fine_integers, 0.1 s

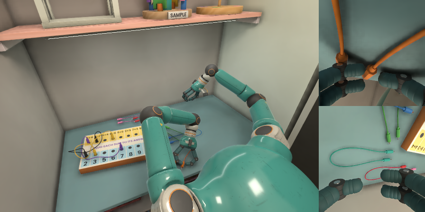R 603 -256 172, 34 41 -85, -10 91 40, 22, tips 0 -20 129, 12 19 131, -12 19 131. L 333 -8 8, -38 56 -73, -61 -75 -26, 16, tips 0 17 129, 12 -16 131, -12 -16 130. Base. Camera -77 373 716, 72 -44 -54, -55 -84 -4
60321,-25564,17240,-414,27156,6009,2235,0,-2047,12943,1152,1898,13065,-1152,1898,13065,33261,-750,829,-24504,7413,7838,1597,0,1687,12929,1151,-1637,13056,-1151,-1604,13047,0,0,0

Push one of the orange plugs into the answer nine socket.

60381,-25526,17201,-414,27163,6009,2220,0,-1972,12880,1152,1924,13078,-1151,1924,13078,33390,-623,482,-24447,7315,7803,811,0,1287,12929,1152,-1137,13056,-1151,-1104,13047,7,2,0
